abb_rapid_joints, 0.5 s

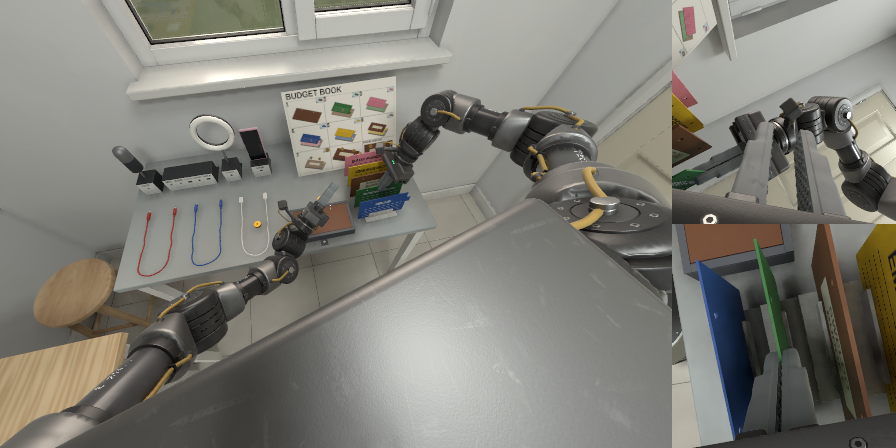R joints 51 60 -62 88 -70 0 -148, 493 -401 110, 9 37 -93, 98 -22 0, 1. L joints 38 -7 -97 49 45 32 -64, 500 -224 198, 32 -86 40, -63 13 76, 18. Torso joints 768. Base. Camera 110 -31 728, 45 -23 -86, -46 -89 0
T_ROB_R: MoveAbsJ [51.5,59.7,-61.6,87.6,-70.4,0.5,-147.5], vmax, fine, tool0;
T_ROB_R: g_MoveTo 0.9;
T_ROB_L: MoveAbsJ [38.2,-7.2,-96.9,49.5,45.0,32.1,-63.7], vmax, fine, tool0;
T_ROB_L: g_MoveTo 17.8;
Set_torso [768.2];
Set_base [0.0,0.0,0.0];

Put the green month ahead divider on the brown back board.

T_ROB_R: MoveAbsJ [60.4,62.5,-66.9,89.2,-71.8,9.8,-141.3], vmax, fine, tool0;
T_ROB_R: g_MoveTo 0.0;
T_ROB_L: MoveAbsJ [38.1,-7.3,-96.8,49.1,45.0,32.3,-63.7], vmax, fine, tool0;
Set_torso [769.1];
